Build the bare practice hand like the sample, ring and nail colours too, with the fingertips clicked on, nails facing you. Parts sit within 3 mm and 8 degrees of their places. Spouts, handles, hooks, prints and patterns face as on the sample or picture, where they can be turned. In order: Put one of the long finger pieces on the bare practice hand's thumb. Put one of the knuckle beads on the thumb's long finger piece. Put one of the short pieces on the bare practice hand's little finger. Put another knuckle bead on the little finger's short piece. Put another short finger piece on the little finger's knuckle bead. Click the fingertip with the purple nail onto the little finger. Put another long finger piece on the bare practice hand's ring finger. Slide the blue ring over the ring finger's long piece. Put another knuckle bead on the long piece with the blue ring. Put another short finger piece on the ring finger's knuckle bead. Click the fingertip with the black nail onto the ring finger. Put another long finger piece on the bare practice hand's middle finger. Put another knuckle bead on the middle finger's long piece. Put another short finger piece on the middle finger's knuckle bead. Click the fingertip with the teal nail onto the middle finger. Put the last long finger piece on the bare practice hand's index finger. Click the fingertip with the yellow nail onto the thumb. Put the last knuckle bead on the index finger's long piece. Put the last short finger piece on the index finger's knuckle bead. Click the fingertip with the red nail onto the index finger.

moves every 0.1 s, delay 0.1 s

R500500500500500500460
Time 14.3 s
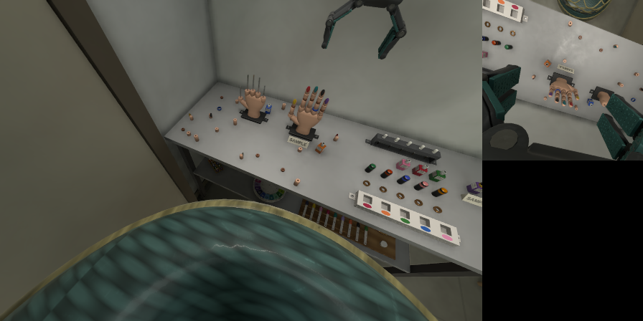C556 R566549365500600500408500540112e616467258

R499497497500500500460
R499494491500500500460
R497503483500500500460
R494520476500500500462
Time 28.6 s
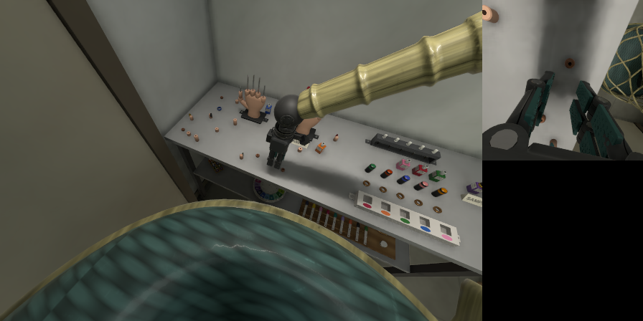C556 R534639346500600500456500410035e619506306

R513518493e508509500
R509517495
R504514498
R500508499
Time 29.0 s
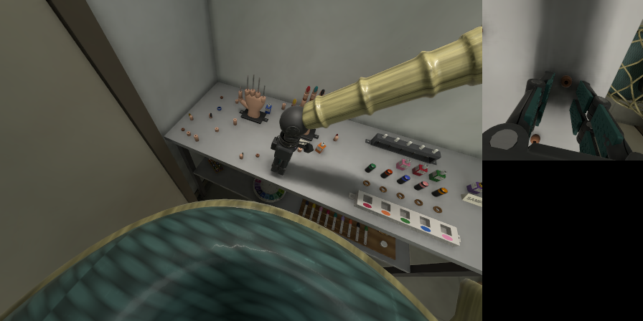C556 R538645344500600500456500410035e621510307

hold
hold
hold
R500500500500500500465
hold
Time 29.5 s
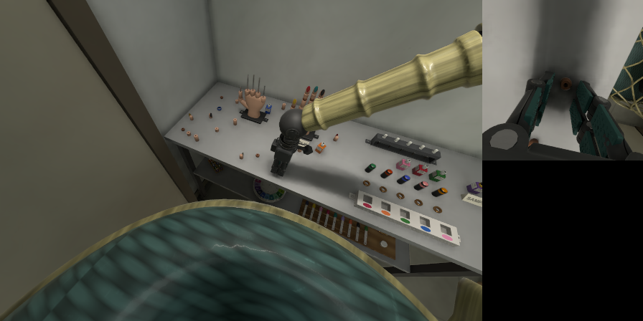C556 R538647344500600500456500410035e621510308

hold
hold
hold
hold
R500495500
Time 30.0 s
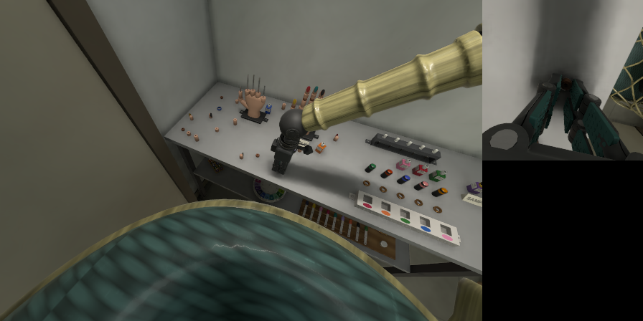C556 R538647344500600500456500410016e621510308

R500487500
R497478506e501493493
R492470516e500492494
R486468527e493492500
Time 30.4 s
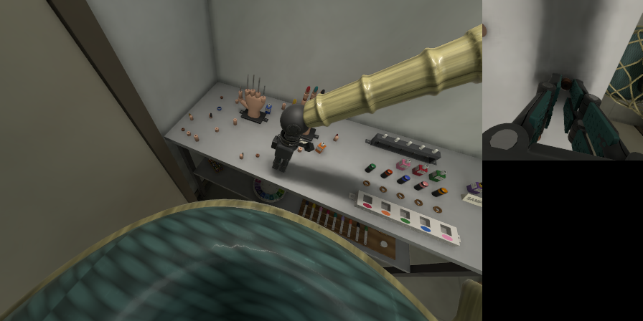C556 R538644344500600500456500410016e622508305

R481469536e487495506
R478472540e483499511
R476473541e480500514
R476473541e479500514
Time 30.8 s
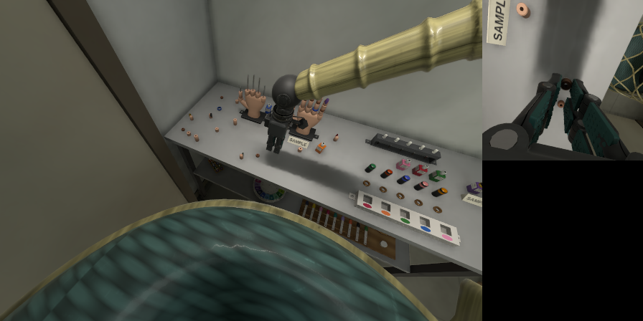C556 R530629359500600500456500410016e617506307

R475473540e477500514
R475472539e476501514
R476471539e476500514
R476471538e475501514
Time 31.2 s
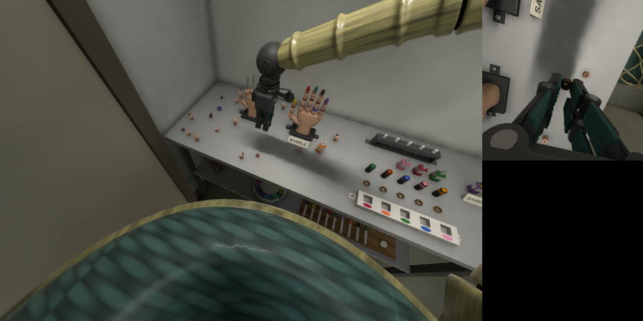C556 R519616376500600500456500410016e607506313

R475471538e473502514
R476471539e471502514
R476471540e470504515
R477473541e468506516
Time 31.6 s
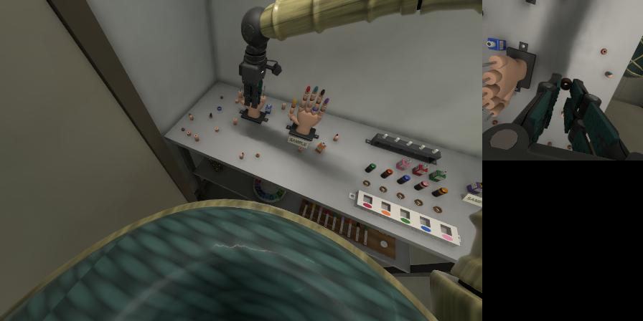C556 R509603393500600499456500410016e595507319

R478476543e466508516
R480479546e464512518
R482484548e462517519
R487494548e463522519
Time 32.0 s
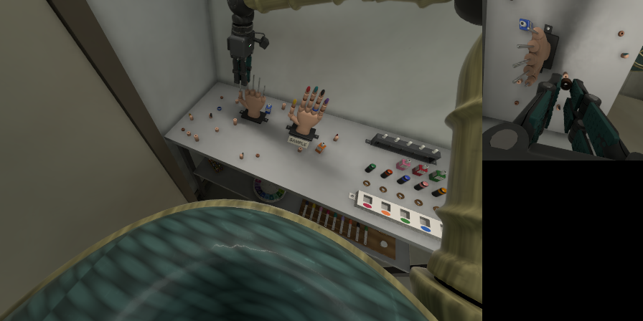C556 R499593412500600499455499410016e580511327

R492505545e467527519
R496516534
R499523518
R501527506
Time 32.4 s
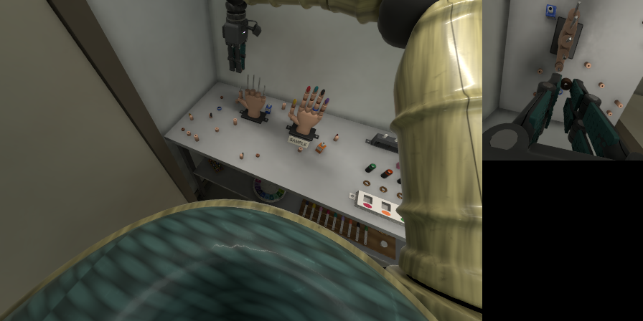C556 R495593430500600499455499410016e566522334

R502529501
R501527500
R500521499e503511505
R500514499
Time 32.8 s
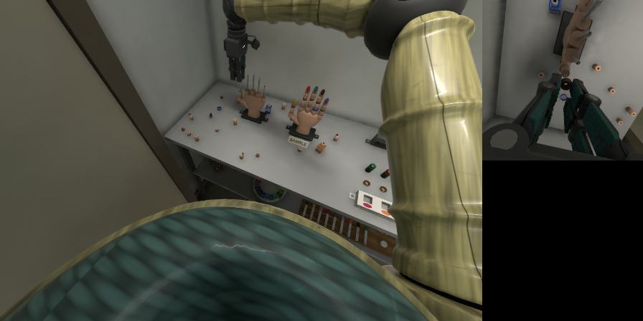C556 R495605432500600500455500410016e565526336

hold
hold
hold
hold
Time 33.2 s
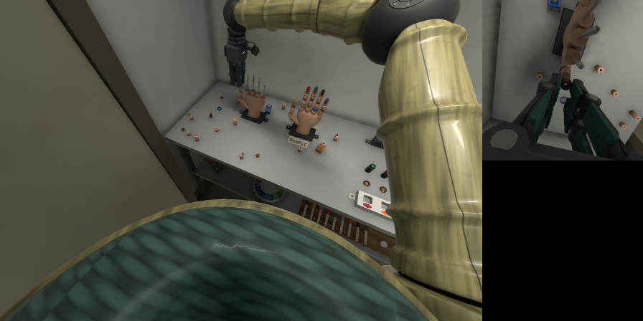C556 R495609432500600500455500410016e566529337

R500503500
R499505500
R499506500
R500506500
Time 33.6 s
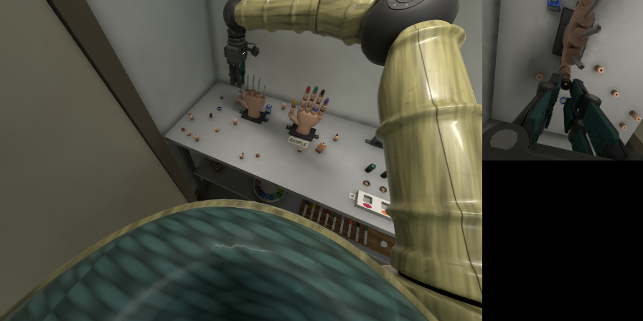C556 R495610432500600500455500410016e566529338

R500506500
R500505500
R500503499
hold
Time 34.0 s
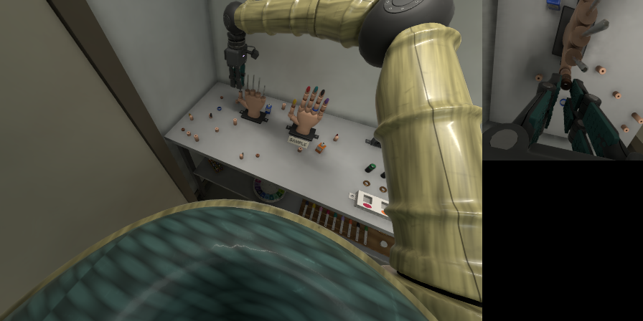C556 R495612432500600500455500410016e566530338

R500500500
hold
R499501500
R500505500
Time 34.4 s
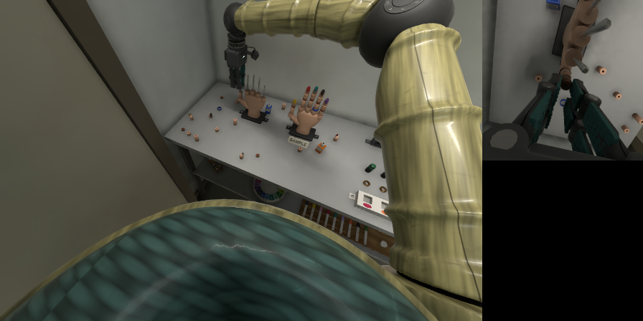C556 R495613432500600500455500410016e566530338

R500509500
R500510500
R500508499
hold
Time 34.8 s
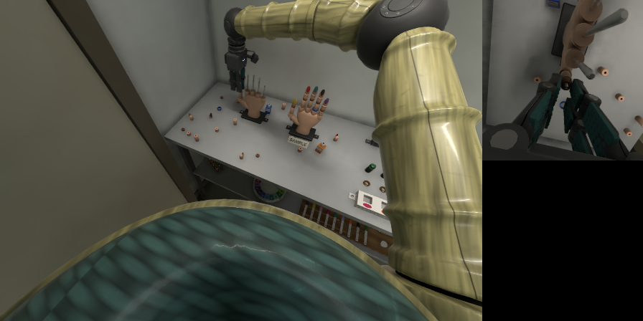C556 R495617432500600500455500410016e566532338

hold
hold
hold
R500500500500500500514
hold
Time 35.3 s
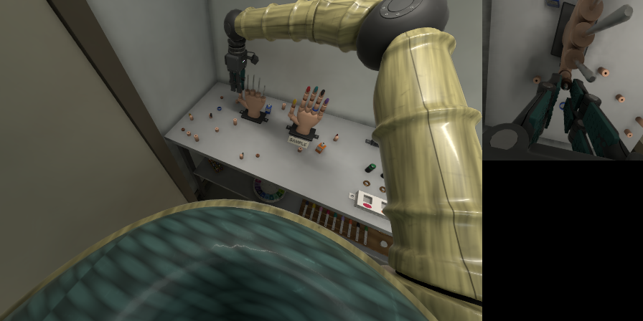C556 R495617432500600500455500410016e566532338

hold
hold
R500498500
R500491500
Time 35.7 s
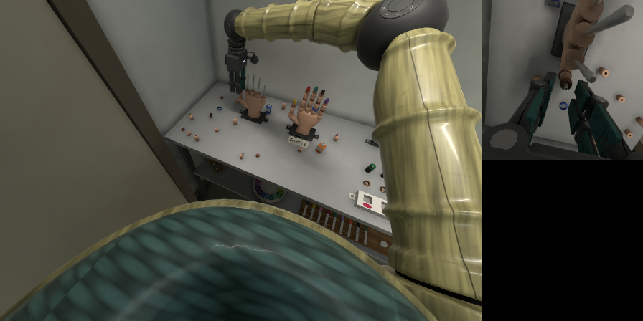C556 R495617432500600500456500410030e566532338

R500482500
R500472500e500490497
R499466500e499488496
R500463500e498485495
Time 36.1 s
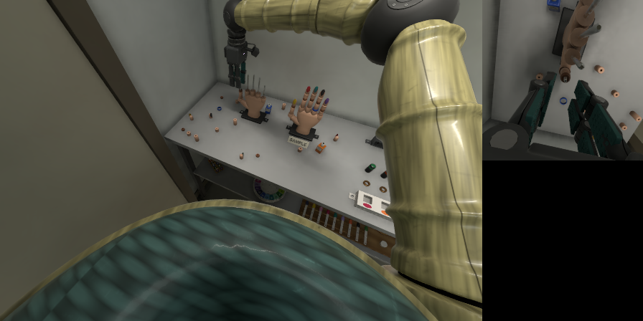C556 R495608432500600500455500410030e566529337

R502462500e498485495
R511464504e501488496
R523468508500500500506e507489495
R537478510e517494495
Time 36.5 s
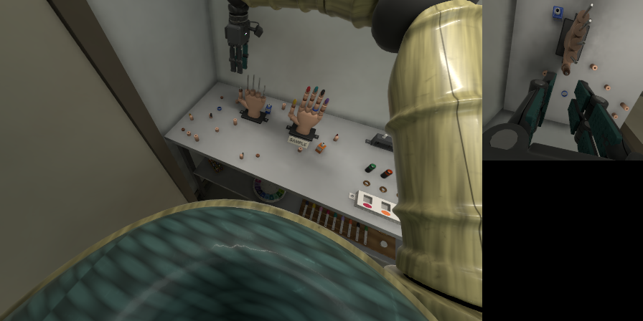C556 R499592433500600500456500410030e566523335

R548489508e527498495
R553501504e534500494
R553509499e537500493
R551515495e539502491
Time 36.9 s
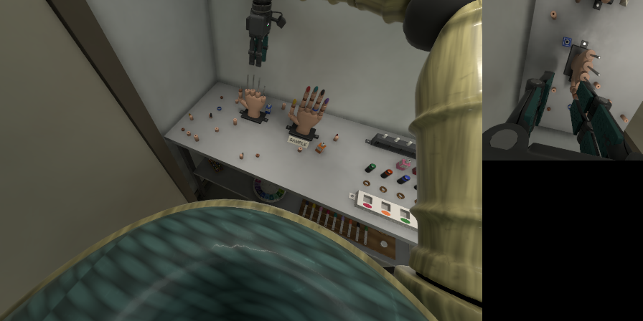C556 R519589436500600500456500410036e577521332

R550519492e539502490
R548523491e538504489
R547526489e537506489
R545528488e537508488
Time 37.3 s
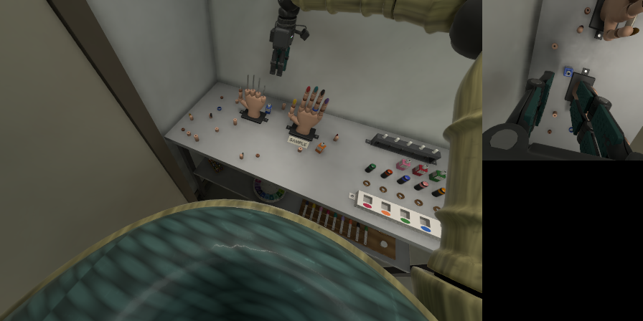C556 R541598433500600500456500410036e594522328

R545527488e535508488
R544528488e533509488
R544529488e531511488
R544530488e530512488
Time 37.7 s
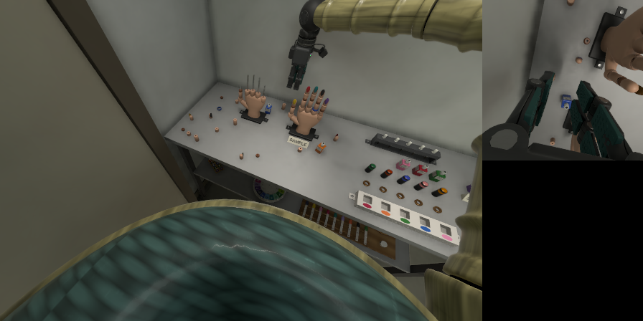C556 R560611428500600500456500410036e610526323

R544530487e529511487
R543529488e528512487
R542529489e526515488
R539530490e523515489
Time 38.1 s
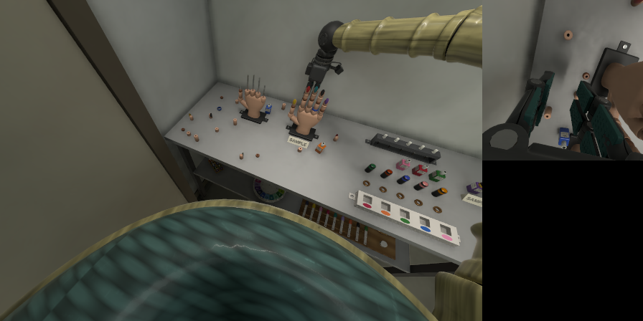C556 R579624422500600500456500410036e623531317

R533529492e519515491
R521524495
R510517497
R503508499
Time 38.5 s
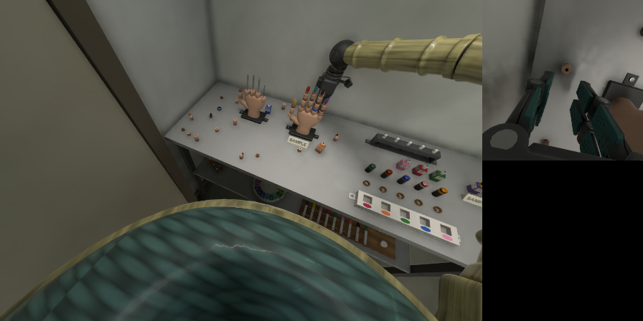C556 R592636419500600500456500410036e631537313

R500502500
hold
hold
R506504497
R512509493
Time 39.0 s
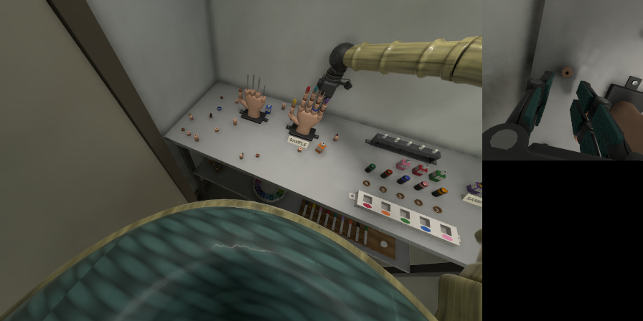C556 R592637419500600500456500410036e632538314

R517515491
R518517491
R512517493e509510496
R506514496e505509499
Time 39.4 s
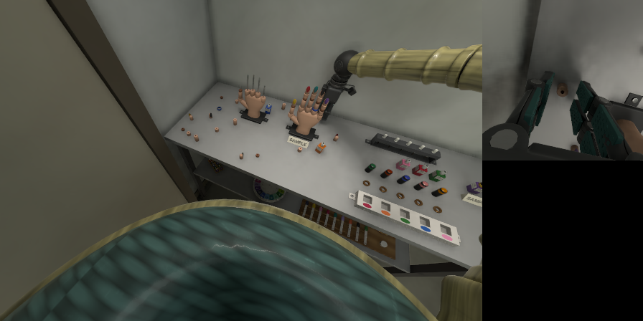C556 R599643416500600500456500410036e635540311

R502508499e502506500
Re500502501
hold
hold
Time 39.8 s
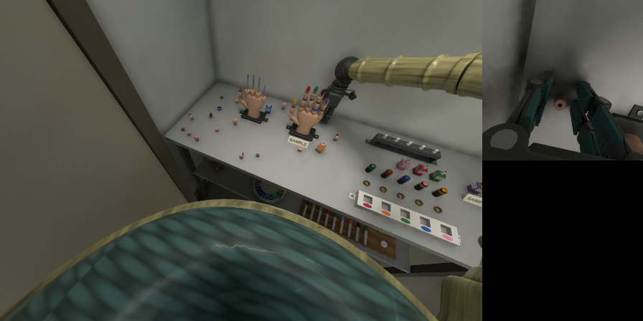C556 R600646415500600500456500410036e637542311

R500500500500500500464
hold
hold
hold
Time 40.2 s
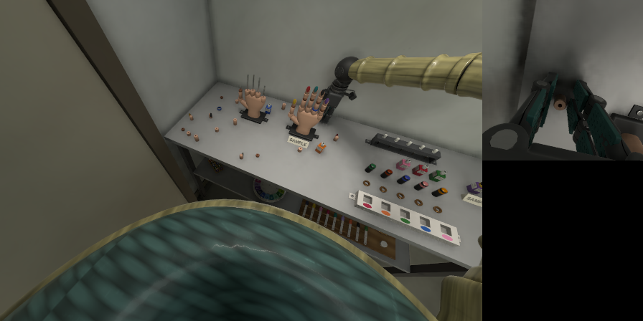C556 R600646415500600500456500410016e637542311

R499499500
R499492500
R498484500
R491475500
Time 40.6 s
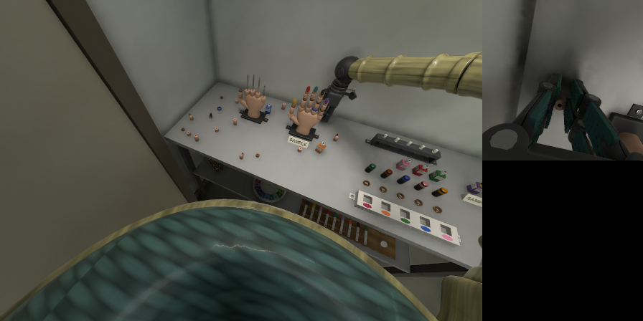C556 R600645415500600500456500410016e637542310

R482469502
R470467505e487485506
R461469507
R459472508
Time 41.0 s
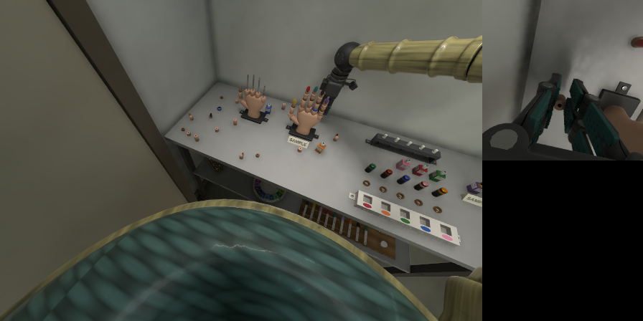C556 R593633416500600500456500410016e634535311

R458471509e477486512
R458469508e478487511
R460470506e477485510
R461468505e477484508
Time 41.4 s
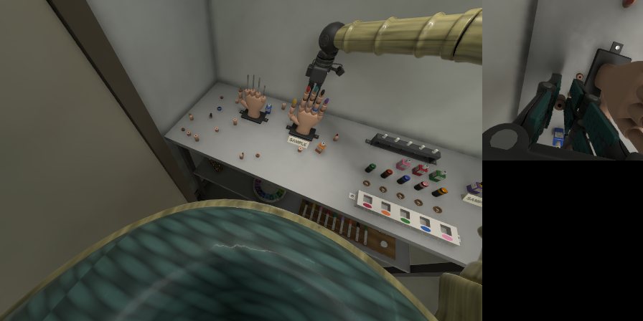C556 R575620420500600500456500410016e624528316

R460468503e478485507
R459469501e477484507
R459469499e477483506
R459471497e477484505
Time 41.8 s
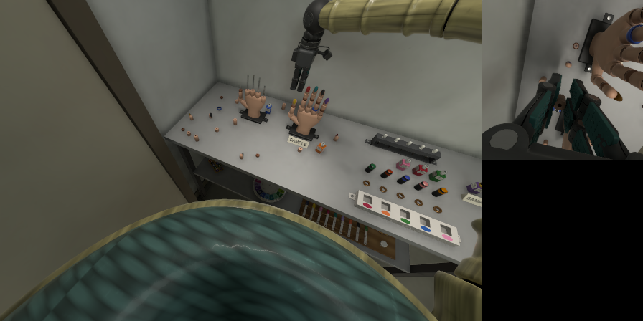C556 R557606421500600500456500410016e614521319

R458472495e477485504
R456477492e477486504
R456483491e478488504
R464494492e483494505
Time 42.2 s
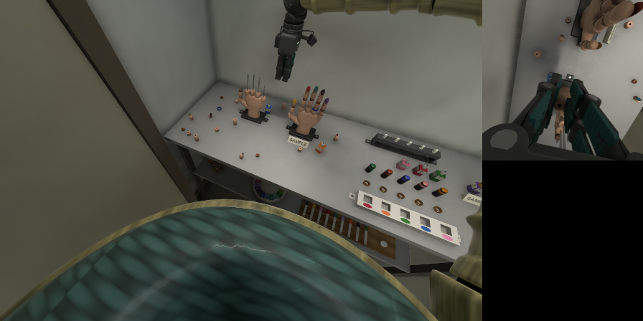C556 R539595419500600500455500410016e603514320

R474506493
R487513497
R496514499
R500508500
